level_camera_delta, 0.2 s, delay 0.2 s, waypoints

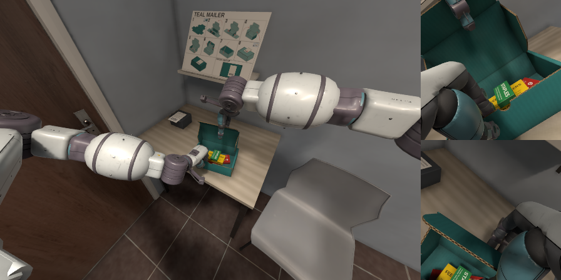R 56 437 516, -12 99 -12, 25 14 96, 50, tips 22 24 153, 30 95 155, 6 94 155. L -34 583 443, 13 94 30, -37 33 -87, 0, tips 21 -48 153, 29 -65 155, 5 -65 153. Base. Head 18 44. Camera 1424, 0 69 72, 100 0 0

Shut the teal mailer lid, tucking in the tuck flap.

R501447497480499506507t500496500i500502500m500503500 L500504501500500500500t505470487i500522490m501510494 B500500500 E499501
